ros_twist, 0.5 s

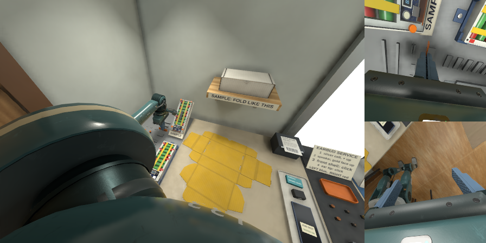R 284 -395 400, 0 0 -100, 0 -100 0, 110. L 382 561 60, 0 0 -100, -90 -43 0, 1. Base. Head 47 41. Camera 87 62 612, 51 55 -66, 73 -68 0

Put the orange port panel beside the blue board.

right_twist: {linear: {x: 0.000, y: 0.000, z: 0.000}, angular: {x: 0.00, y: 0.00, z: 0.00}}
right_gripper: {position: 0.110}
left_twist: {linear: {x: -0.172, y: -0.156, z: 0.011}, angular: {x: 0.00, y: 0.00, z: 0.00}}
left_gripper: {position: 0.000}
cmd_vel: {linear: {x: 0.000, y: 0.000}, angular: {z: 0.000}}
head: {pan: 0.00, tilt: 0.00}
